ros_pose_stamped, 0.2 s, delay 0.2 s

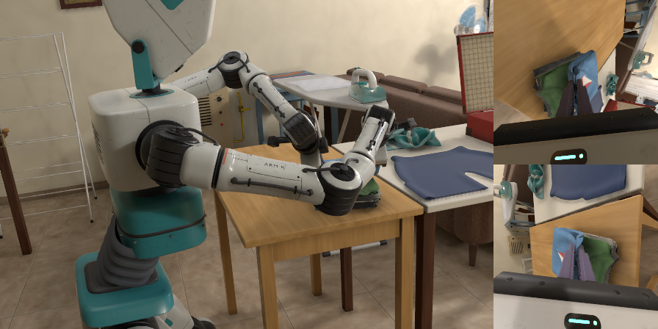R 649 5 126, 34 67 -66, -26 -61 -75, 7. L 524 56 125, 53 57 -63, 26 60 75, 7. Base. Camera -123 -1105 582, 33 89 -31, 92 -37 -9
right_pose: {position: {x: 0.6486, y: 0.0048, z: 0.1257}, orientation: {x: -0.890, y: 0.193, z: -0.107, w: 0.400}}
right_gripper: {position: 0.0074}
left_pose: {position: {x: 0.5243, y: 0.0560, z: 0.1254}, orientation: {x: 0.235, y: 0.873, z: 0.378, w: 0.200}}
left_gripper: {position: 0.0068}
base: {forward: 0.0000, left: 0.0000, turn_left: 0.000}

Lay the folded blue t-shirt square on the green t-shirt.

right_pose: {position: {x: 0.6448, y: -0.0044, z: 0.1054}, orientation: {x: -0.888, y: 0.194, z: -0.106, w: 0.403}}
right_gripper: {position: 0.0058}
left_pose: {position: {x: 0.5202, y: 0.0462, z: 0.1051}, orientation: {x: 0.234, y: 0.872, z: 0.382, w: 0.199}}
left_gripper: {position: 0.0045}
base: {forward: -0.0001, left: 0.0000, turn_left: 0.000}
